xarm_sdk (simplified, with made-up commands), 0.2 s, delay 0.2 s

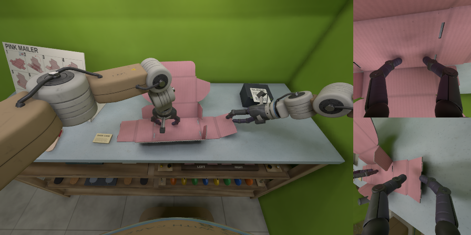R 488 -243 55, 39 55 -74, 4 -81 -58, 28, tips 0 -20 146, 0 24 147. L 492 44 19, 28 0 -96, 1 100 0, 46, tips 0 32 146, 0 -30 146. Base. Head 0 50. Camera 97 -2 532, 64 0 -77, 0 -100 0
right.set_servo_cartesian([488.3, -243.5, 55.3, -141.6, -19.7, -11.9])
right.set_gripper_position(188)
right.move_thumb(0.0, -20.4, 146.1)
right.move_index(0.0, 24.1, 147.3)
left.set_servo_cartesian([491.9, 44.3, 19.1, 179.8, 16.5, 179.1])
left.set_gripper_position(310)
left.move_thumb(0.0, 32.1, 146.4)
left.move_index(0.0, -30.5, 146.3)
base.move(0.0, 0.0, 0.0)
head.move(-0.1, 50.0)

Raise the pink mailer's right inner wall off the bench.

right.set_servo_cartesian([487.3, -216.0, 77.8, -141.4, -19.5, -11.7])
right.set_gripper_position(146)
right.move_thumb(0.0, -20.8, 145.8)
right.move_index(0.0, 17.9, 145.9)
left.set_servo_cartesian([489.9, 41.0, 8.6, 179.8, 16.1, 178.7])
left.set_gripper_position(466)
left.move_thumb(0.0, 29.1, 146.3)
left.move_index(0.0, -56.0, 148.4)
base.move(0.1, 0.0, 0.0)
